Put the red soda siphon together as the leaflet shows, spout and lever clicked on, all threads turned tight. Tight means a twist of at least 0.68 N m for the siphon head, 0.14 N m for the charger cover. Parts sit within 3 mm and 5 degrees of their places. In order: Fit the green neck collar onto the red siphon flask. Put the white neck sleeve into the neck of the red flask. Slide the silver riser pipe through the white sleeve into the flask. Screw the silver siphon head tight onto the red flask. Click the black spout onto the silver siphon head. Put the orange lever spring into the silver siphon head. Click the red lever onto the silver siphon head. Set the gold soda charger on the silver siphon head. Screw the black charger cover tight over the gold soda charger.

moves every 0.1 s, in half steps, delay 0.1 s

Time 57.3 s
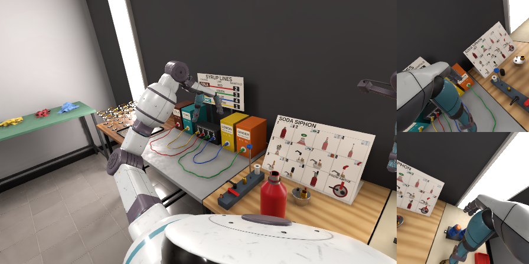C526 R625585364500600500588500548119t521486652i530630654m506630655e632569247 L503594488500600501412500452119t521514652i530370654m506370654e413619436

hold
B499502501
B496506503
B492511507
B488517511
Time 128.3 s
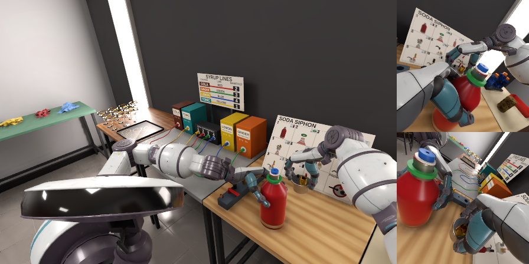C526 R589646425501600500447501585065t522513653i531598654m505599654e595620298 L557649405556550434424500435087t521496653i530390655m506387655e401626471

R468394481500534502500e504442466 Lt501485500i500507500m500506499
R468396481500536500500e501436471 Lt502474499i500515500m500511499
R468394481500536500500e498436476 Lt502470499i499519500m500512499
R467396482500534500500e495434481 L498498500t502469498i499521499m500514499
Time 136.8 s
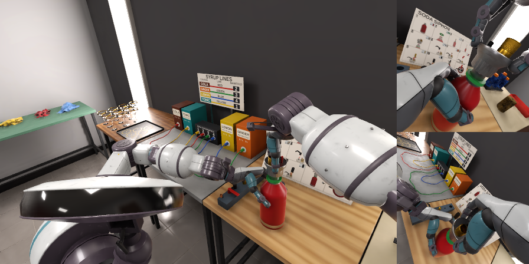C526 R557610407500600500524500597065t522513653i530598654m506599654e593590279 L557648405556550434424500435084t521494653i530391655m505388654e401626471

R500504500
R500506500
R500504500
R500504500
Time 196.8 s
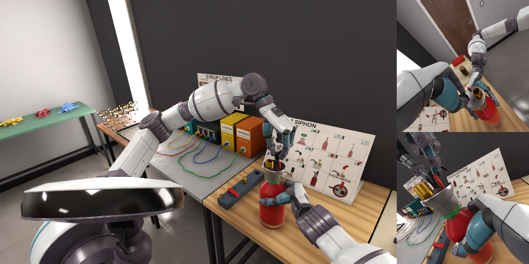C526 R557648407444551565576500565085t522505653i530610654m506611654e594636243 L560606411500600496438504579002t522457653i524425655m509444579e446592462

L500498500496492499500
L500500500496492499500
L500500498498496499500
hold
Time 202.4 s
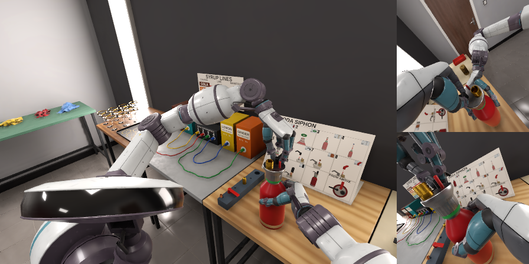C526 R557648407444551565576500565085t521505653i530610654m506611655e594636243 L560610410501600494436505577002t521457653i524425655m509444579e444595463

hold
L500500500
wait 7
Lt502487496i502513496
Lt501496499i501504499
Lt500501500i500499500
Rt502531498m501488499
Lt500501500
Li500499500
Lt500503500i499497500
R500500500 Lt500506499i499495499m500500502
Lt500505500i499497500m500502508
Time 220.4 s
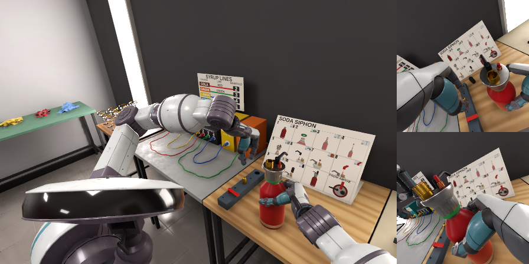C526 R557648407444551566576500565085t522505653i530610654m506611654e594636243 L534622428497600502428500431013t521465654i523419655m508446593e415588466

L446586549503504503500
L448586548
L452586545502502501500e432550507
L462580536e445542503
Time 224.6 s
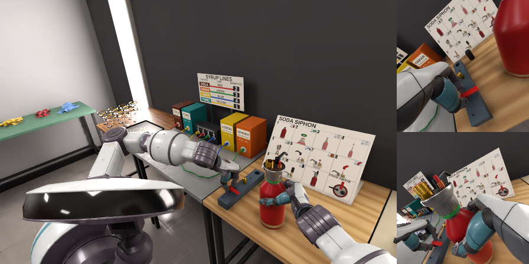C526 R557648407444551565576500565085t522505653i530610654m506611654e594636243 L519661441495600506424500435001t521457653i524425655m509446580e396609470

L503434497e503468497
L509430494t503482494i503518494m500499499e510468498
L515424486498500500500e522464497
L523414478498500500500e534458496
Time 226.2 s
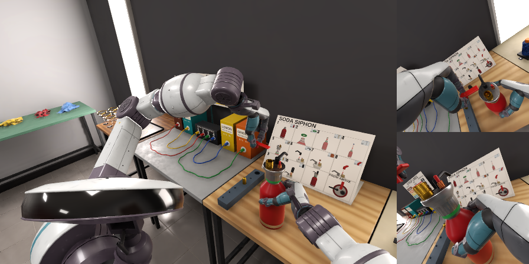C526 R557648407444551565576500565085t522505653i530609654m506611654e594636243 L546594415499600501424500435002t522457653i524425655m509444579e433571457

L572502433500500498500
L561516446e562490476
Rt500531498 L538524464e539496484
L516524484498500499500e517504496
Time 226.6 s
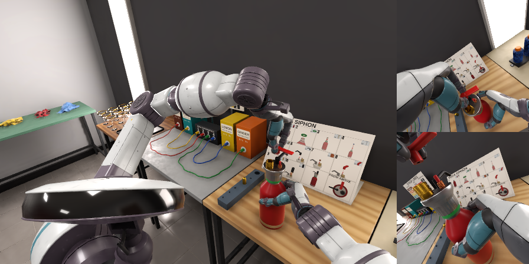C526 R557648407444551566576500565085t522505653i530610654m506611654e594636243 L559597403499600501424500435002t522457653i524425655m509444579e447568451

L503518497
L499510502
hold
hold
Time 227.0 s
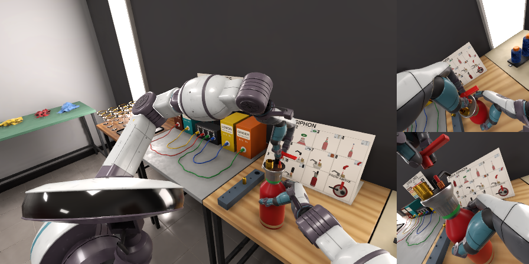C526 R557648407444551565576500565085t522505653i530610654m506611654e594636243 L559599403500600500424499435002t522457653i524425655m509444579e447569452

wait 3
L500504500501500498500
L498508499503502497500
L498510499505502497500
L498510499503502495500
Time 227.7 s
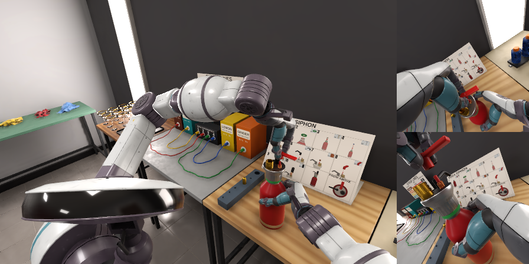C526 R557648407444551565576500565085t522505653i530610654m506611654e594636243 L559600403501600501424501435002t522457653i524425655m509444579e447570453

L498512500
L498512500
L500512500
L502512500
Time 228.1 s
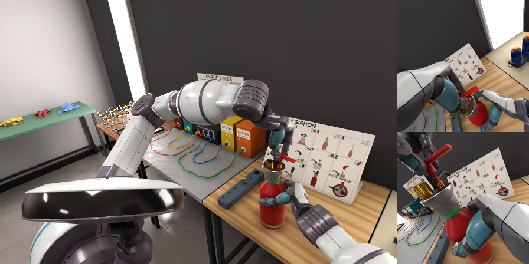C526 R557648407444551565576500565085t522505653i530609654m506611654e594636243 L558602403503600502423503436002t522457653i524425655m509444579e446571454

L502512500
L500512500
L500510500
L500508500
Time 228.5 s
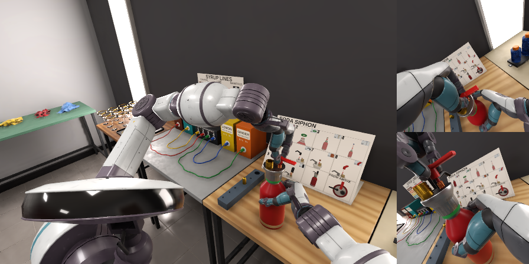C526 R557648407444551565576500565085t522505653i530610654m506611654e594636243 L559605403503600502423503436002t522457653i524425655m509444579e446572454

L500506500
hold
L500504500
L500506500
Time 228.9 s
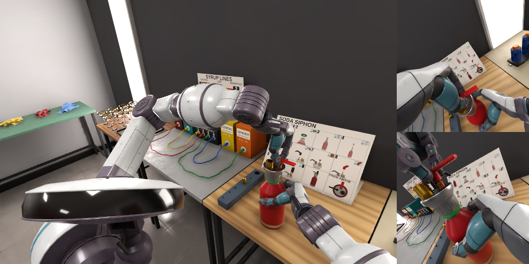C526 R557648407444551565576500565085t522505653i530610654m506611654e594636243 L559606403503600502423503436002t522457653i524425655m509444579e446573454

hold
L500500500
hold
hold
hold
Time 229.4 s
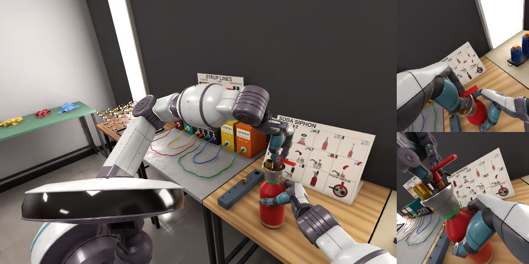C526 R557648407444551565576500565085t522505653i530610654m506611654e594636243 L558606403503600502423503436002t522457653i524425655m509444579e446573454

hold
hold
L502500500502504500500
L502500500502508501500
L500502500500508502500
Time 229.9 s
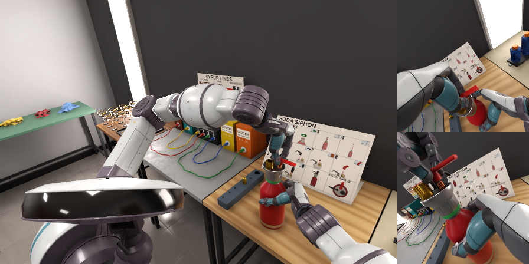C526 R557648407444551565576500565085t522505653i530610654m506611654e594636243 L559605402503600503422504438002t522457653i524425655m509444579e446573454

L500502502500504500500
hold
hold
L500500500
hold
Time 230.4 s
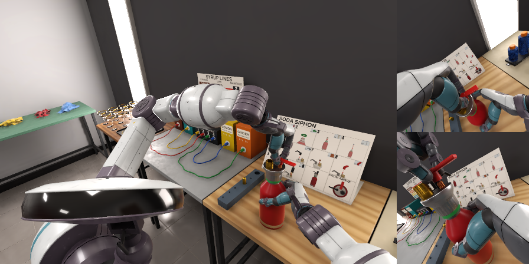C526 R557648407444551565576500565085t522505653i530610654m506611654e594636243 L559606403503600503421504439002t522457653i524425655m509444579e446574455

hold
L500502500
L500506500
L500508500
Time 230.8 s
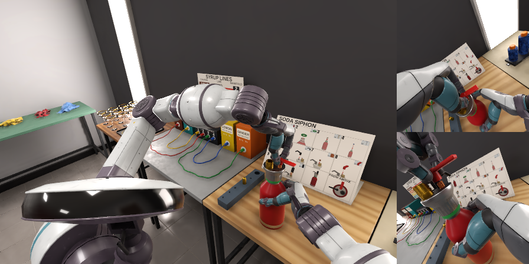C526 R557648407444551565576500565085t522505653i530610654m506611654e594636243 L559606403503600503421504439002t522457653i524425655m509444579e446574455

L500510502
L500512502
L500514502
L500516500
L502518501
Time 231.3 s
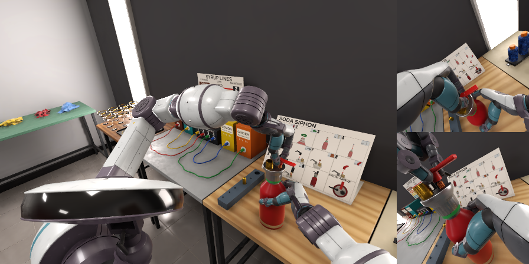C526 R557648407444551565576500565085t521505653i530610654m506611654e594636243 L558606403503600503421504439002t522457653i524425655m509444579e445574455

L502518501
L502518501
L500520502
hold
hold
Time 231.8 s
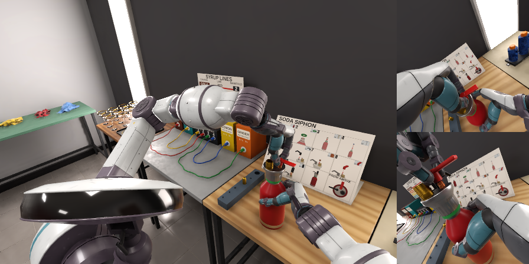C526 R557648407444551565576500565085t521505653i530610654m506611654e594636243 L558606402504600503421505439002t522457652i524425655m509444579e445574455

L502518501
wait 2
L502512501
L502506501
L502500501
L500494502
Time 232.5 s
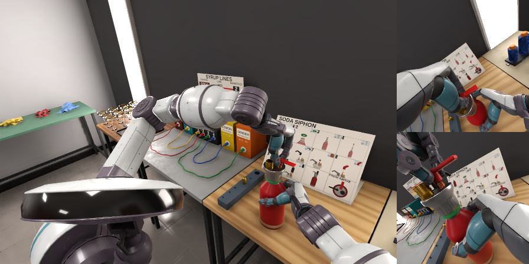C526 R557648407444551565576500565085t521505653i530610654m506611654e594636243 L559606402503600502421504439002t522457653i524425655m509444579e446574455

hold
hold
L500496500
hold
hold
L500500500
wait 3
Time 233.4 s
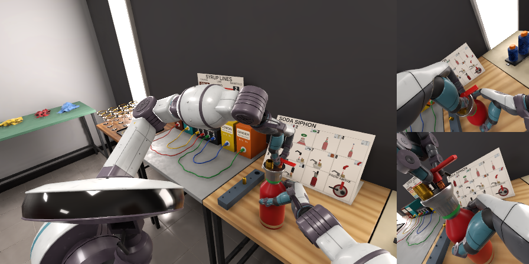C526 R557648407444551565576500565085t521505653i530610654m506611654e594636243 L559606403503600503421504439003t522458653i524424655m509444579e446574455

L500500500
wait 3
Lt501487496i502513496
Lt500496499i500504499
Lt500501500i500499500
hold
Li500499500
Lt500501500
Lt500503500i499497500
Lt500507500i499494500m500500502
Lm500499505
Lt500504500i500498500m500501506
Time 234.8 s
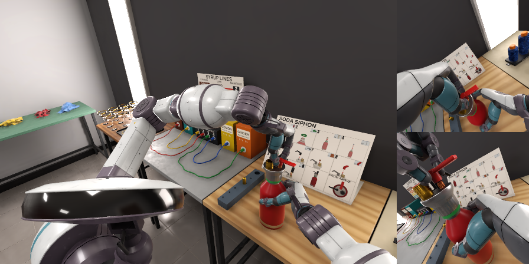C526 R557648407444551565576500565085t521505653i530610654m506611654e594636243 L559606403503600503421504439012t522464653i523419655m509444580e446574455

Lt500501500m500501510
Rt502531498
Lm499500506
hold
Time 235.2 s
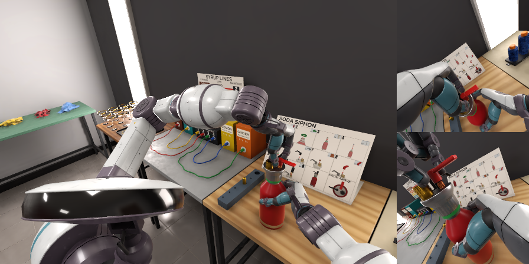C526 R557648407444551565576500565085t521505653i530610654m506611654e594636243 L559606403503600503421504439014t521466653i523418655m509445590e446574455

Lm500500502
hold
hold
L500476500
L499454504i500499500
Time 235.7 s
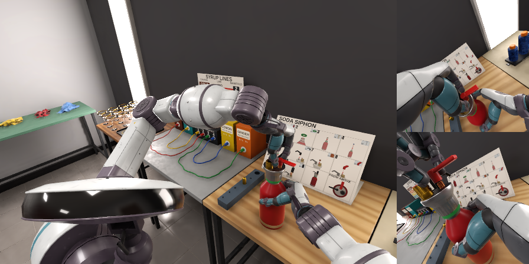C526 R557648407444551565576500565085t522505653i530609654m506611654e594636243 L559605403503600503421504439014t521466653i523418655m509445593e446574455

R500500500 L493440520
L484450541
L474484568498500500500e451508518
L466522587e434532533
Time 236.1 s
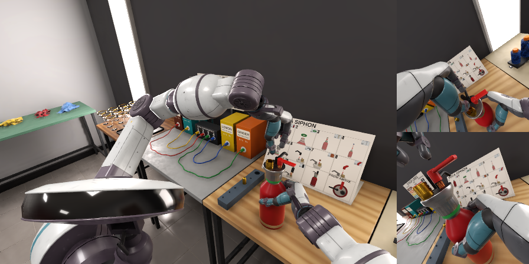C526 R557648407444551565576500565085t522505653i530610654m506611654e594636243 L556595410503600502421504439014t521466653i523417655m509445593e441572456

L464550594499502502500e431548538
L465562591e433552535
L469568584
L472576577
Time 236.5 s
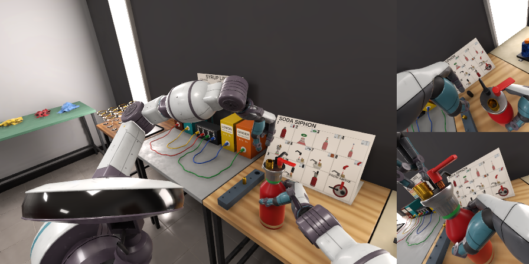C526 R557648407444551565576500565085t522505653i530610654m506611654e594636243 L549607428502600502420502440014t521466653i523417655m509445593e427582463

L474584570498502500500
L475592564e448558521
L476592560e449552517
L475592558500500502500e452548514
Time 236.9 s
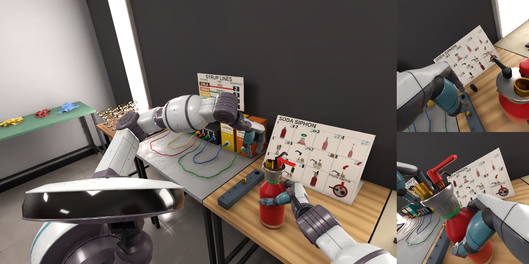C526 R557648407444551565576500565085t522505653i530610654m506611654e594636243 L544625442501600501419501441014t521466653i523417655m509445593e417594468

L478592559e454552514
L479594557498502500500e459552510
L481588546e465546507
L486578534e472538505
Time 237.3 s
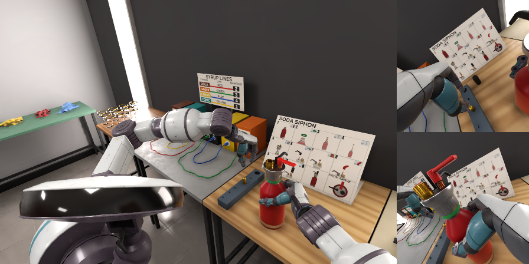C526 R557648407444551565576500565085t522505653i530609654m506611654e594636243 L540643453500600500419500442014t521466653i523417655m509445593e408604470

L492554518e484522502
L498532507500500500500
L500514498
hold
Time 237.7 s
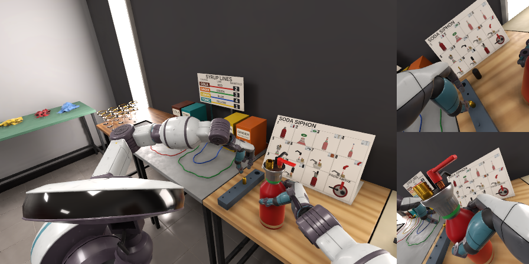C526 R557648407444551565576500565085t522505653i530609654m506611654e594636243 L539651455500600499419500442014t521466653i523417655m509445593e406607471

hold
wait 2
L499514502
L495530503
L493546504
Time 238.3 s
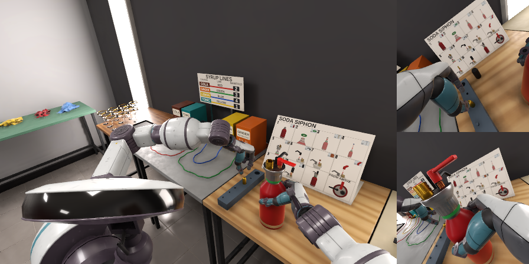C526 R557648407444551565576500565085t522505653i530609654m506611654e594636243 L539654456500600500419500442014t521466653i523417655m509445593e406609471

L495548503502500500500
L497548503
L498544500
L500532500e498506500
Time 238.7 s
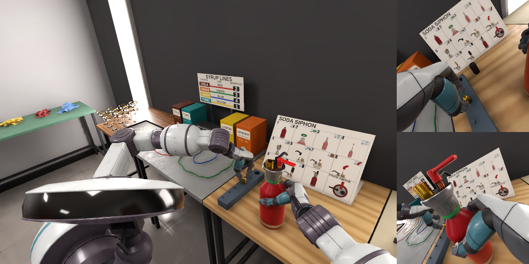C526 R557648407444551565576500565085t522505653i530609654m506611654e594636243 L538663456500600500419500442014t521466653i523417655m509445593e404613471

L500520500
L500508500
hold
hold
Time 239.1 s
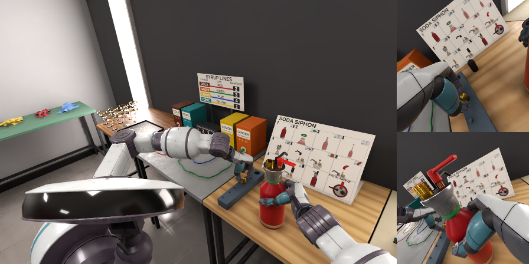C526 R557648407444551565576500565085t522505653i530609654m506611654e594636243 L538666456500600500419500442014t521466653i523417655m509445593e404613471

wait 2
Lt500497500i500505500
Lt500496500i500506500
Lt500496500i501506500
Lt500496500i501506500
Lt500497500i501506500
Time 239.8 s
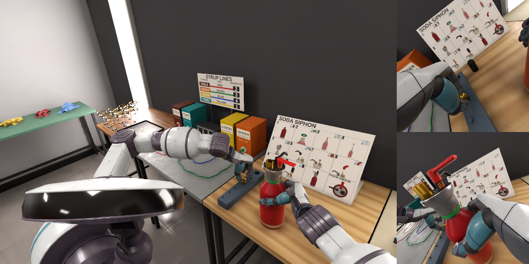C526 R557648407444551565576500565085t522505653i530609654m506611654e594636243 L538666456500600500419500442007t522462653i524423655m509445593e404613471

Lt500497500i501506500
Lt500499500i500503499
Lt500495498i500506497m500500497
Lt501492498i501508497m500501496
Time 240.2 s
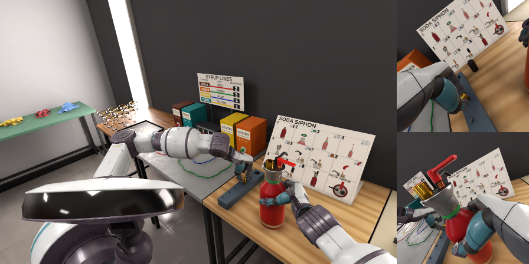C526 R557648407444551565576500565085t522505653i530609654m506611654e594636243 L538666456500600500419501442005t522462653i524427656m509445593e404613471

hold
Lt500492498i501508498m500500496
Lm500500496
Lm500500496
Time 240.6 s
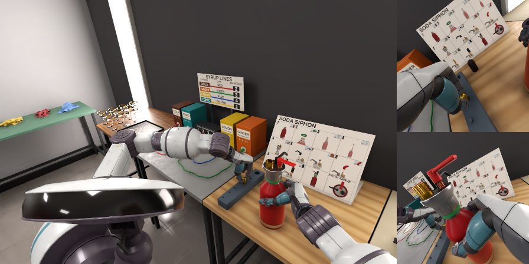C526 R557648407444551565576500565085t522505653i530609654m506611654e594636243 L538666456500600500419500442004t522460653i524427655m509446588e404613471

Lt501492498m500500496
hold
L500496500m500500496
L500480500
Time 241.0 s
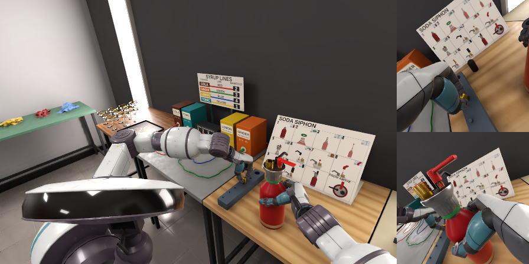C526 R557648407444551565576500565085t522505653i530609654m506611654e594636243 L538666456500600500419500442004t521460653i524427655m509446583e404613471

L500460500m500499497
L502442500
L502434500
L501430498e508468498
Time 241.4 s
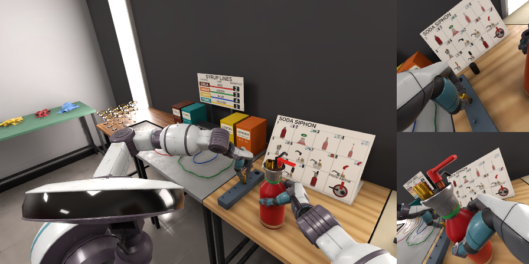C526 R557648407444551565576500565085t522505653i530609654m506611654e594636243 L538658456500600501419501442004t521460653i524427655m509445580e405610471

L500430494e509466496
L504426484e511462495
L507422478
L512412464
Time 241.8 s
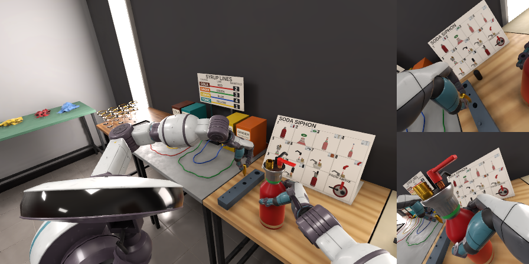C526 R557648407444551565576500565085t522505653i530610654m506611654e594636243 L539643454500600500419501442004t521460653i524427655m509445580e407603470

L514404455
L516404449e540444488
L516402447e540442486
L516402447e541442483
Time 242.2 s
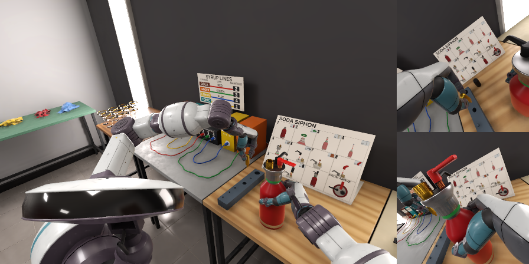C526 R557648407444551565576500565085t522505653i530609654m506611654e594636243 L541624445500600501419501442004t521460653i524427655m509445580e414593468

L516404447e543444481
L516406442e546442478
L519410435e549442475
L521420427e553442472
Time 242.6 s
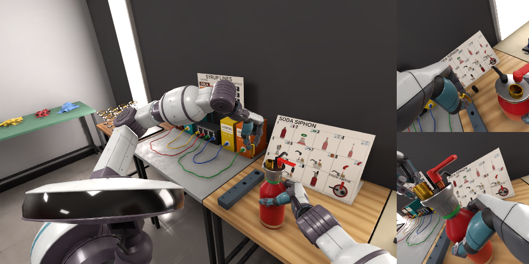C526 R557648407444551565576500565085t522505653i530609654m506611654e594636243 L544605433500600501419501442004t521460653i524427655m509445580e423582464

L523430418
L525440411
L527450409
L525466418e552460468
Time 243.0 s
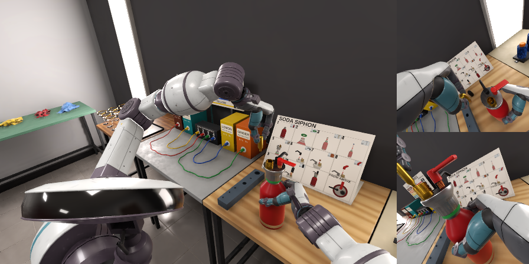C526 R557648407444551565576500565085t522505653i530609654m506611654e594636243 L549591417500600501419501441004t521460653i524427655m509445580e434572457

L519488435e539470474
L510506465498500500500
L503516489
L500514500
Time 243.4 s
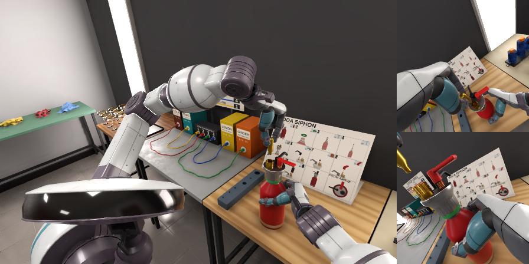C526 R557648407444551566576500565085t522505653i530610654m506611654e594636243 L552589405500600501419500441004t521460653i524427655m509445580e440568454

hold
hold
L500500500
hold
hold
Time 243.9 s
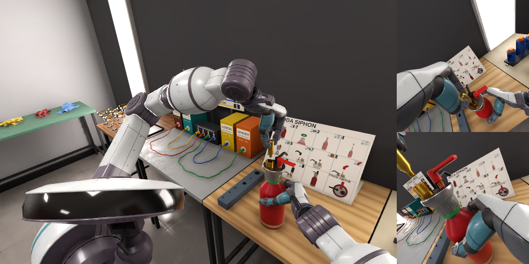C526 R557648407444551565576500565085t522505653i530609654m506611654e594636243 L552590405500600500419500441004t521460653i524427655m509445580e440569454

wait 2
L500504500
L498508500
L496510501
L496510501
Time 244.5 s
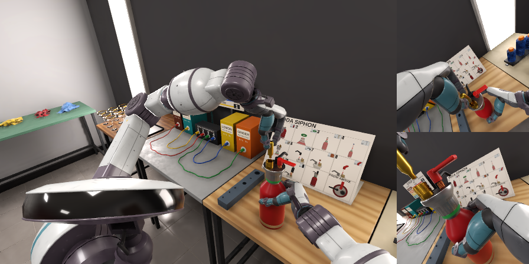C526 R557648407444551565576500565085t522505653i530609654m506611654e594636243 L551592405500600500419500442004t521460653i524427655m509445580e439569455

L498510500
L500512500
L500512500
L500512500
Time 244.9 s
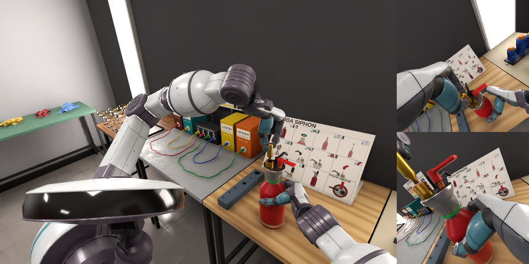C526 R557648407444551565576500565085t522505653i530609654m506611654e594636243 L551594405500600500419500441004t521460653i524427655m509445580e439571455

L500512500
L500514500
L500512500
L500512500
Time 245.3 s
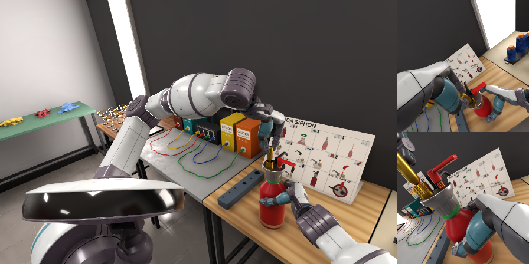C526 R557648407444551565576500565085t522505653i530609654m506611654e594636243 L551596405500600500419500442004t521460653i524427655m509445580e439572456

L500510500
L500512500
L500512500
L500512500e494498501
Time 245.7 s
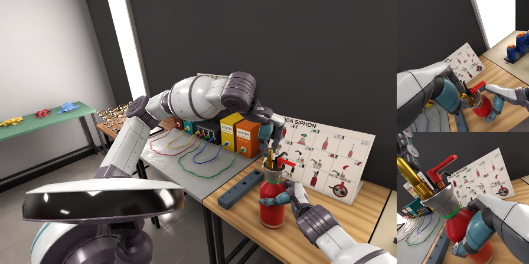C526 R557648407444551565576500565085t522505653i530610654m506611654e594636243 L551599406500600500419500441004t522460653i524427655m509445580e439573457

L500508498e496498501
L500504498e498500500
L500506500
hold
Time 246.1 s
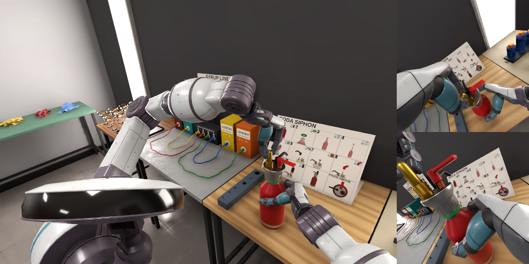C526 R557648407444551565576500565085t522505653i530610654m506611654e594636243 L551600405500600500419500441004t522460653i524427655m509445580e439573457

L500502500
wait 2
Lt501494498i501506498m500500499
Lt500498500i500502500
Lt500501500i500499500m500500501
Lm500500501
